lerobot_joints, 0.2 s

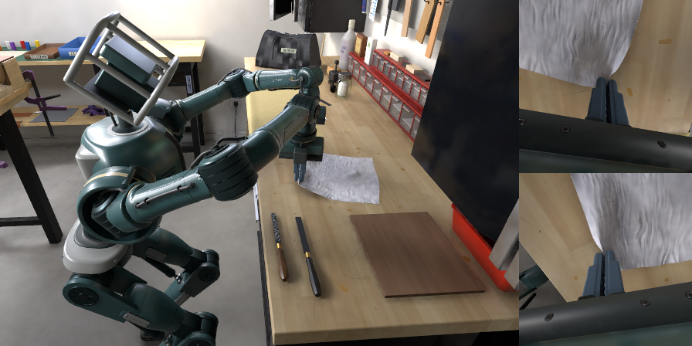R joints 124 22 -107 85 -57 84 -19, 479 -61 41, 3 12 -99, 97 -23 0, 2. L joints 108 26 -87 72 -72 101 -55, 528 127 41, -2 -12 -99, -97 24 0, 2. Torso joints 223. Base. Camera 318 -839 564, 5 84 -55, 100 -7 0
{"right_j1.pos": 123.8, "right_j2.pos": 22.4, "right_j3.pos": -107.2, "right_j4.pos": 84.6, "right_j5.pos": -56.6, "right_j6.pos": 83.6, "right_j7.pos": -19.2, "right_grip.pos": 2, "left_j1.pos": 107.6, "left_j2.pos": 26.4, "left_j3.pos": -87.0, "left_j4.pos": 71.7, "left_j5.pos": -72.4, "left_j6.pos": 101.1, "left_j7.pos": -55.4, "left_grip.pos": 2, "t1.pos": 222.7, "forward.pos": 0.0, "left.pos": 0.0, "turn_left.pos": 0.0}

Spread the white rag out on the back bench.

{"right_j1.pos": 124.5, "right_j2.pos": 25.4, "right_j3.pos": -106.1, "right_j4.pos": 88.6, "right_j5.pos": -56.4, "right_j6.pos": 84.6, "right_j7.pos": -21.9, "right_grip.pos": 0, "left_j1.pos": 108.6, "left_j2.pos": 29.3, "left_j3.pos": -86.2, "left_j4.pos": 80.1, "left_j5.pos": -70.6, "left_j6.pos": 100.6, "left_j7.pos": -45.4, "left_grip.pos": 0, "t1.pos": 222.7, "forward.pos": -0.1, "left.pos": -0.1, "turn_left.pos": 0.0}
